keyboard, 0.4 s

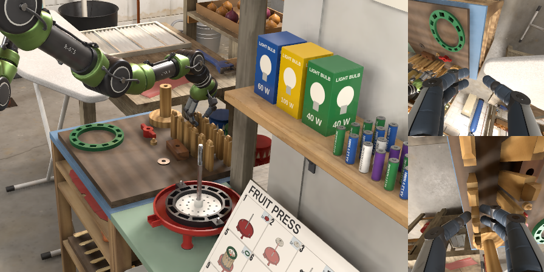R 10 879 1824, -12 98 13, -86 -3 -51, 14, tips 0 -16 145, 12 15 146, -12 15 146. L -460 739 1979, 52 85 -3, -46 31 83, 24, tips 0 21 146, 12 -20 147, -12 -20 147. Base. Camera 1773, 1 46 89, 100 -3 0

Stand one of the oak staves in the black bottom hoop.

R> d1 r5 x14 thumb 0 10 -5 index 0 -8 -4 middle 0 -7 -4
